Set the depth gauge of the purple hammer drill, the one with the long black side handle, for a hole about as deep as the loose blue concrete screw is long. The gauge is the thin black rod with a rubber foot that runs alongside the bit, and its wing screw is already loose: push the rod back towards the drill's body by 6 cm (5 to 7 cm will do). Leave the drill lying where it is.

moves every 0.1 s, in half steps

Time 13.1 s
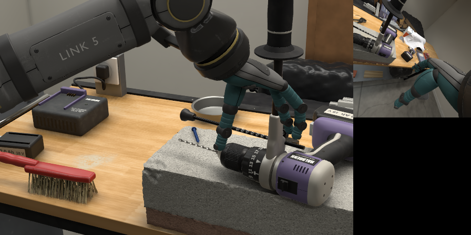C524 R522576411500600500594500535081t513490603i518589604m503590605e431561374

R503500500
R496504512500498500500
R487512533500496500500
R470522563500490500500
R459530590500486500500
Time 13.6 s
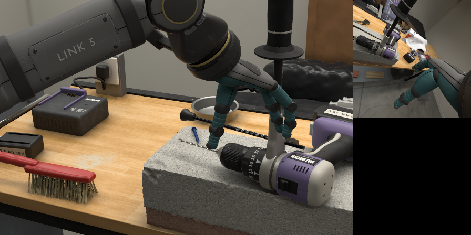C524 R519578417500600500592500538081t513490603i518589604m503590605e431561374

R453532611503484500500
R451532622503484500500
R455530627503484500500
R457526627502482501500
R462524628502482501500
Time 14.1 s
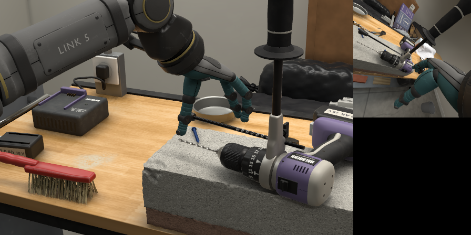C524 R508585443500600501587499549081t513490603i518589604m503590605e432561375

R465522628502482501500
R468522630503484500500
R472522631503484500500
R474524632503482500500
R479524632503482500500
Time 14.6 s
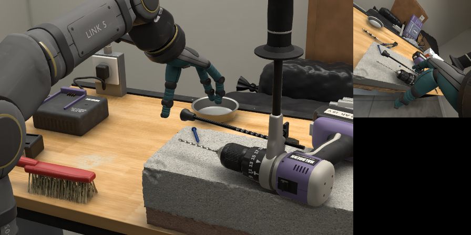C524 R501590471500600501580499560081t513490603i518589604m503590605e445560383

R484528633503482500500
R488532631503482500500
R493540630503480500500
R500548628503480500500
R507554616503480500500
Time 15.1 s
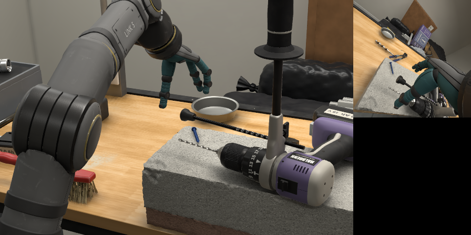C524 R499597499500600502571499570081t513490603i518589604m503590605e463567401

R513556600503482500500
R516550577503486500500
R515542555503488500500
R512528533
R508514516
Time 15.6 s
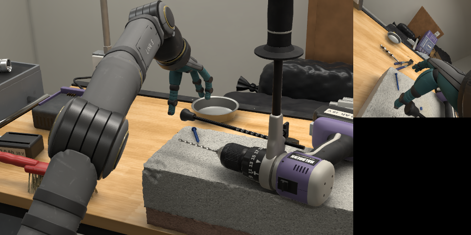C524 R501607513500600503565498576081t513490603i518589604m503590605e469577415

hold
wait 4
R502498497
R504496495
hold
hold
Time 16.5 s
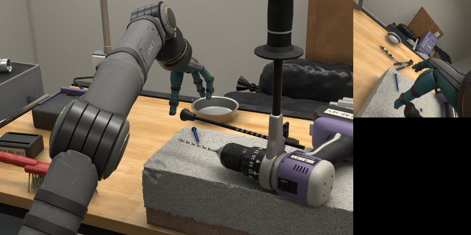C524 R502607513500600503564498576081t513490603i518589604m503590605e469578415

hold
R502500497
R509500492
R517502488
R525502482
R529502480
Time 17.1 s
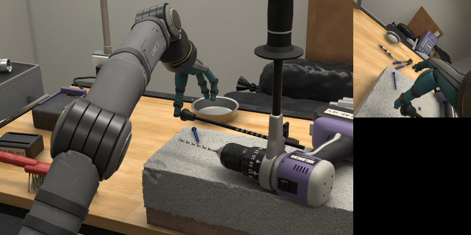C524 R504607512500600503564498576081t513490603i518589604m503590605e470577414

R534500473
R539500470
R544500464
R546498465t498500500
R541500468
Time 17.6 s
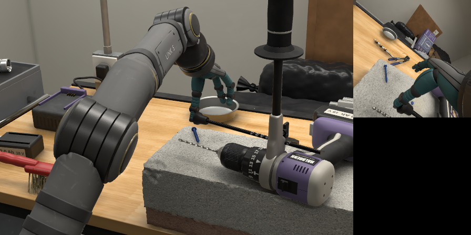C524 R512608506500600503565498576081t515489603i518589604m503590605e473575409

R535498472t497500500
R527500478
R521498483t496500500
R513498490
R508498493
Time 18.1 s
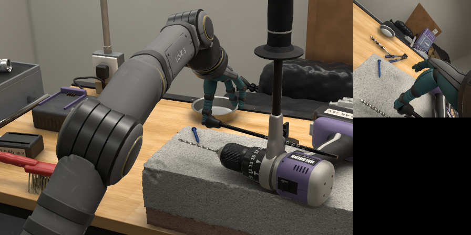C524 R517608502500600503565498576081t513489603i518589604m503590605e474575407

hold
hold
R488496506
R472488513t498501500
R450464514
R435440507t501500500
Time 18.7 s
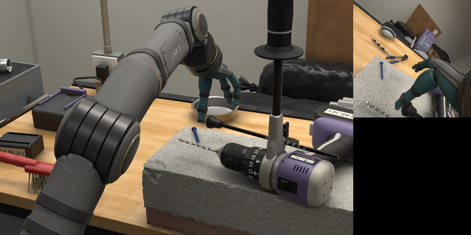C524 R513606504500600503564498576081t511490603i518589604m503590605e473575408

R434418493t502500500
R441408481
R454414474
R469430475
R481458482
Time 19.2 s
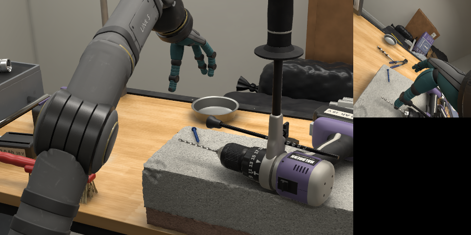C524 R501589501500600503565497576081t513489603i518589604m503590605e467571407

R493478489
hold
hold
hold
hold
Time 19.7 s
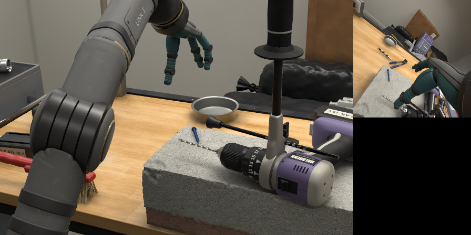C524 R500586500500600503564498576081t513490603i518589604m503590605e466571407

hold
hold
hold
hold
hold
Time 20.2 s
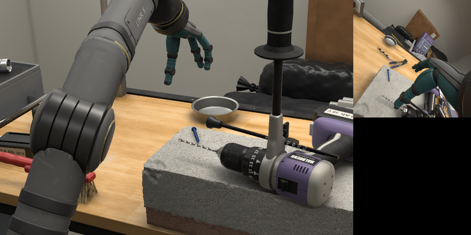C524 R500586500500600503564498576081t513490603i518589604m503590605e466571407

done
